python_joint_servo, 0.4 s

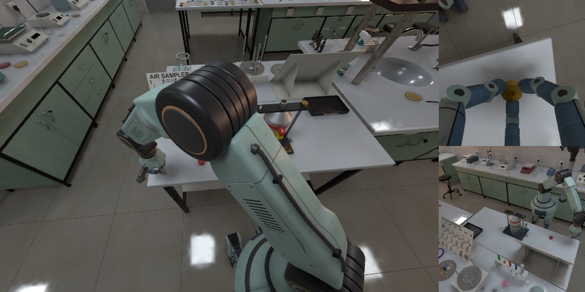R joints -43 37 92 -8 44 11, 380 381 61, 1 1 -100, 79 61 1, 20, tips 0 -18 146, 16 9 146, -15 10 146. Torso joints 271. Base. Head -12 56. Camera 42 196 679, 55 -12 -83, -21 -98 0
arm.servo_j([-0.759, 0.651, 1.611, -0.133, 0.766, 0.188])
arm.gripper.move(0.020)
arm.move_thumb(0.000, -0.018, 0.146)
arm.move_index(0.016, 0.009, 0.146)
arm.move_middle(-0.015, 0.010, 0.146)
torso.move(0.271)
base.move(0.000, 0.000, 0.000)
head.move(-0.210, 0.976)

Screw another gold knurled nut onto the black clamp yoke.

arm.servo_j([-0.664, 0.471, 1.706, -0.111, 0.846, -0.230])
arm.gripper.move(0.005)
arm.move_thumb(0.000, -0.004, 0.139)
arm.move_index(-0.001, -0.001, 0.136)
arm.move_middle(0.002, -0.001, 0.136)
